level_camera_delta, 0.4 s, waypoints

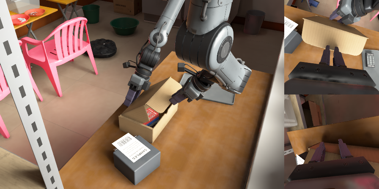R -55 696 879, -40 86 -31, 36 46 81, 45. L 119 608 787, -56 77 31, 44 -5 90, 16. Base. Camera 761, 0 60 80, 100 1 0

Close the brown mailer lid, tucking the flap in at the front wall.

R502501499500500500500 L491448498516450470534 B500500500
